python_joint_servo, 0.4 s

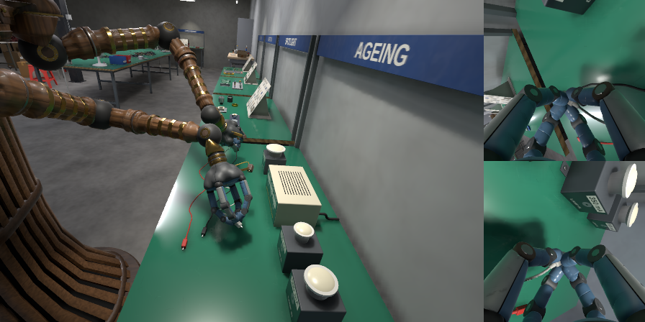R joints -74 65 97 108 82 57 -85, 647 -267 93, 19 -70 -69, -55 -65 52, 6, tips 0 -17 176, 7 -3 170, -2 9 171, -17 5 175. L joints 28 102 -130 104 -132 73 -3, 799 271 94, 58 44 -69, 5 -86 -51, 6, tips 0 17 176, 6 3 171, -2 -9 171, -16 -6 176. Torso joints 293. Camera 468 -770 586, 29 83 -48, 95 -29 8
right.servo_j([-1.295, 1.142, 1.698, 1.886, 1.430, 0.991, -1.490])
right.gripper.move(0.006)
right.move_thumb(0.000, -0.017, 0.176)
right.move_index(0.007, -0.003, 0.170)
right.move_middle(-0.002, 0.009, 0.171)
right.move_ring(-0.017, 0.005, 0.175)
left.servo_j([0.495, 1.788, -2.265, 1.818, -2.312, 1.279, -0.061])
left.gripper.move(0.006)
left.move_thumb(0.000, 0.017, 0.176)
left.move_index(0.006, 0.003, 0.171)
left.move_middle(-0.002, -0.009, 0.171)
left.move_ring(-0.016, -0.006, 0.176)
torso.move(0.293)

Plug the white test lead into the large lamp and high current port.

right.servo_j([-1.422, 1.126, 1.751, 1.979, 1.752, 0.797, -1.952])
right.gripper.move(0.000)
right.move_thumb(0.000, 0.003, 0.162)
right.move_index(-0.011, 0.000, 0.157)
right.move_middle(0.000, -0.011, 0.156)
right.move_ring(0.011, -0.007, 0.155)
left.servo_j([0.545, 1.792, -2.282, 1.913, -2.566, 1.098, -0.197])
left.gripper.move(0.000)
left.move_thumb(0.000, -0.006, 0.161)
left.move_index(-0.012, 0.000, 0.156)
left.move_middle(0.000, 0.012, 0.156)
left.move_ring(0.012, 0.005, 0.156)
